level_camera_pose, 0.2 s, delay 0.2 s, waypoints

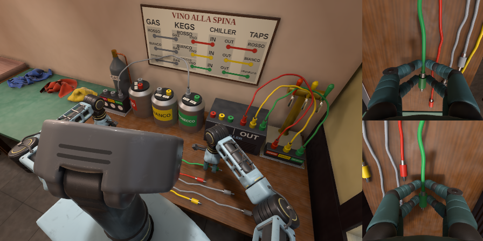R 131 742 453, 0 100 -1, 32 0 95, 4, tips 18 -9 130, 19 11 130, -19 14 131, -19 -12 131. L -391 742 644, 0 100 0, -35 0 -94, 3, tips 19 11 128, 19 -8 128, -19 -13 129, -19 13 130. Base. Camera 806, 0 70 71, 100 1 0
R533686363500600499532500595004t500500500i500500500m500500500r500500500 L402685411500600500465500406003t500500500i500500500m500500500r500500500 B500500500

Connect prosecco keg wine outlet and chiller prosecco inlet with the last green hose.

R534683363500599514539487591000t500520488i500468479m500464477r500536477 L405682412508600502469504405000t500481490i500526484m500531482r500467480
